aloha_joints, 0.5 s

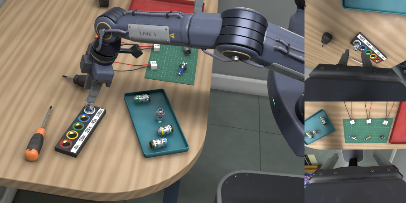R joints -29 22 -3 96 -18 71 33, 423 -88 226, 0 0 -100, 0 -100 0, 110. L joints 5 60 24 57 -49 60 -134, 686 153 83, 26 -2 -97, -31 94 -10, 38. Torso joints 534. Camera 519 1147 944, 0 -75 -66, -100 -6 7
[0.079, 1.049, 0.423, 0.997, -0.847, 1.046, -2.344, 0.35, -0.507, 0.391, -0.057, 1.678, -0.309, 1.246, 0.579, 1.00, 0.534]

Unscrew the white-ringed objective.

[0.107, 1.094, 0.449, 1.005, -0.895, 1.014, -2.608, 0.35, -0.507, 0.391, -0.056, 1.678, -0.309, 1.246, 0.579, 1.00, 0.534]
